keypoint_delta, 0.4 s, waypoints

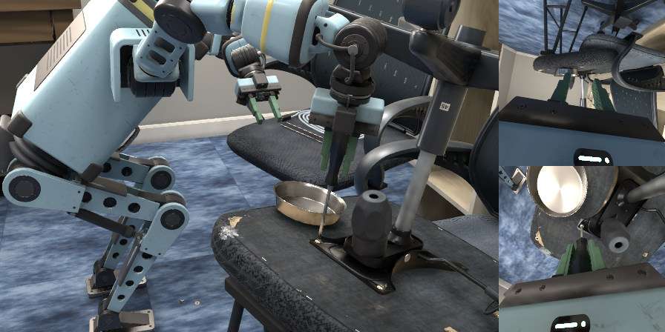R 151 412 841, -10 99 3, 97 10 -22, 26. L 57 521 1331, 29 50 -82, 94 0 34, 40. Camera 1227, 1 44 90, 100 -1 0

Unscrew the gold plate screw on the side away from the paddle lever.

R501499499537504508464497491 L500500500500499500500500500
